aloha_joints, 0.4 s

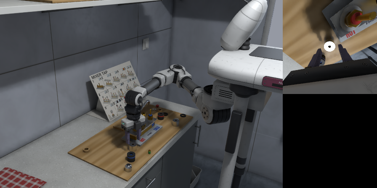R joints 39 101 -89 128 -81 85 109, 578 164 70, 0 -1 -100, -34 -94 1, 54. Torso joints 596. Base. Camera -73 1123 801, 50 -78 -39, -84 -55 3
[0.674, 1.755, -1.551, 2.237, -1.411, 1.480, 1.904, 0.49, 0.596, 0.000, 0.000, 0.000]

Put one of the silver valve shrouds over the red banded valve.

[0.676, 1.748, -1.559, 2.238, -1.420, 1.472, 1.900, 0.49, 0.596, 0.000, 0.000, 0.000]
